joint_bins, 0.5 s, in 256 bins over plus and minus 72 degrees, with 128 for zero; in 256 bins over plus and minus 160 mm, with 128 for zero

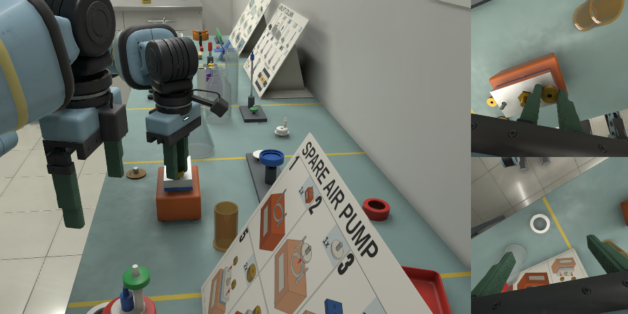R joints 151 1 -87 77 -63 99 -101, 456 63 208, 0 0 -100, 0 100 0, 110. L joints -37 120 85 107 104 -99 -149, 485 319 106, 0 0 -100, -29 -96 0, 24. Torso joints 320. Base. Camera 695 -375 494, -13 88 -45, 99 15 2

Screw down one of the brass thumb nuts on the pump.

128 128 128 128 128 128 128 255 128 128 128 128 128 128 121 78 128 128 128 128
